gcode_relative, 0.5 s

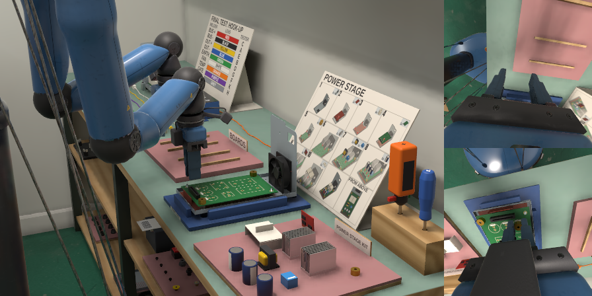R 354 49 88, 1 -1 -100, 1 100 -1, 16. L 368 252 137, 0 0 -100, 100 0 0, 50. Base. Camera -138 -1462 704, 33 88 -33, 93 -36 -3

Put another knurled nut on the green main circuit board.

T1 G91 G1 X-9.0 Y14.3 Z-14.2 A0.2 B0.3 C7.4 S8.7
